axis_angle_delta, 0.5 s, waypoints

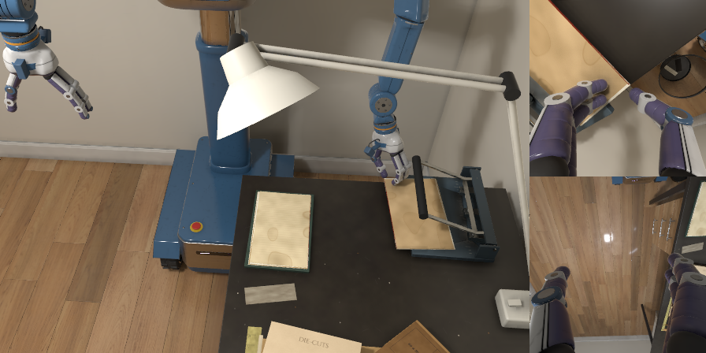R 661 -226 448, 0 0 -100, 0 100 0, 126, tips 0 -75 146, 12 74 147, -12 74 147. L 404 529 29, 25 23 -94, -69 -64 -33, 29, tips 0 24 145, 12 -22 146, -12 -23 146. Camera 1455 260 1143, -68 -5 -73, -7 100 0

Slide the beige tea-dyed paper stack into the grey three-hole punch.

right position: 0.0 0.0 0.0; rotation: -0.48 0.88 0.05 0.1
left position: -0.9 -1.8 2.4; rotation: -0.53 0.85 -0.03 0.5; gripper: 2.8; thumb: 0.0 -0.1 0.1; index: 0.0 0.0 0.0; middle: 0.0 0.1 0.0
